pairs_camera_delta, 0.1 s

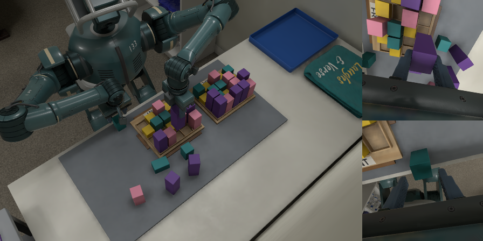R -251 -20 1165, -14 38 91, -79 51 -33, 57. L -11 -36 1038, -1 54 84, 62 66 -42, 37. Base. Camera 1075, 1 -53 -85

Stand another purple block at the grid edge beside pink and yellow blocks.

R: position x=+1 y=+3 z=+5 rotation rx=+0.0 ry=+0.3 rz=+0.4 | L: position x=+0 y=+16 z=+27 rotation rx=+0.6 ry=-0.4 rz=-0.3 grip=-37 | base forward=+0 left=+0 turn_left=+0.0
